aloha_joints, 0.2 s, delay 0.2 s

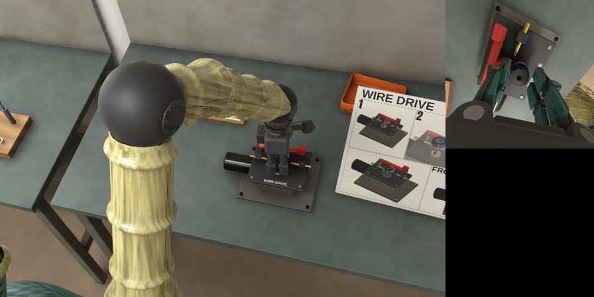R joints 162 9 -37 122 6 -39 -118, 502 -542 967, 0 0 -100, -97 24 0, 41. Torso joints 529. Base. Camera -187 -439 2084, 56 2 -83, -10 -99 -10
[2.821, 0.154, -0.640, 2.125, 0.109, -0.672, -2.066, 0.36, 0.529, 0.000, 0.000, 0.000]

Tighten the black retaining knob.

[2.924, 0.298, -0.549, 2.127, -0.219, -0.681, -2.558, 0.36, 0.528, 0.000, 0.000, 0.000]
